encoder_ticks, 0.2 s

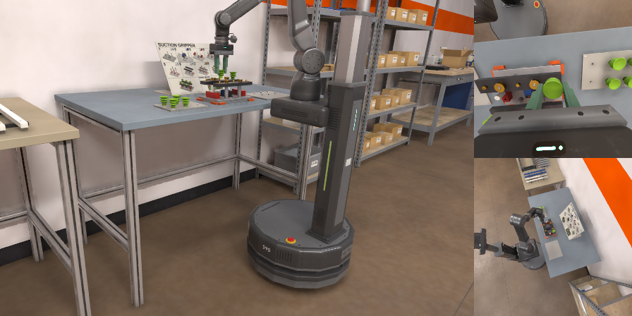R joints -55 25 101 0 54 56, 345 293 1005, 0 1 -100, 2 100 1, 37. Torso joints 490. Base. Camera -880 1415 1153, 66 -68 -33, -70 -71 5
1424,2337,3192,2051,2659,2681,37,490,0,0,2048

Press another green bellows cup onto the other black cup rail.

1479,2295,3253,2048,2643,2629,26,490,0,0,2048
